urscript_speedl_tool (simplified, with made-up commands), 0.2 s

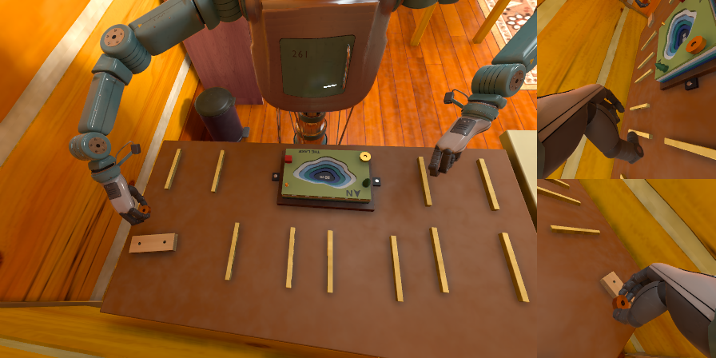R -451 625 238, 0 100 0, 26 0 -97, 23, tips 15 27 124, 24 65 125, 6 65 125. L 372 583 291, 6 89 -46, 78 24 57, 28, tips 16 -17 107, 16 -76 107, 6 -43 74. Base. Camera 722, -11 89 45, 99 12 0

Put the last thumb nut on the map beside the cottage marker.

right: speedl(in_tool([0.105, 0.008, -0.026, -0.06, -0.04, -0.36]), a=5)
right: rq_move(232)
right: set_thumb([0.000, 0.000, 0.000])
right: set_index([0.000, 0.000, 0.000])
right: set_middle([0.000, 0.000, 0.000])
left: speedl(in_tool([0.000, 0.000, 0.000, 0.00, 0.00, 0.00]), a=5)
left: rq_move(181)
left: set_thumb([0.000, 0.000, 0.000])
left: set_index([0.000, 0.000, 0.000])
left: set_middle([0.000, 0.000, 0.000])
set_base([0.000, 0.000, 0.00])
